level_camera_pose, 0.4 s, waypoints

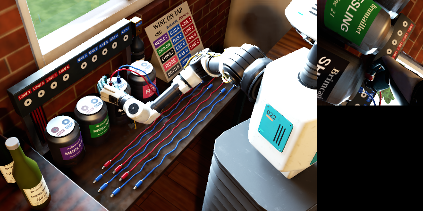R -196 972 1060, -11 10 99, -99 -6 -10, 19, tips 15 30 125, 21 64 125, 4 64 125, -12 65 121, -28 66 109. Base. Camera 1187, 1 72 69, 100 -1 0
R451743515489510599401494490019t500500500i500500500m500500500r500500500l500500500 B500500500

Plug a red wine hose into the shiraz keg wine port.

R451743515489510599401494490013i500492500m500494500r500494500l500491500
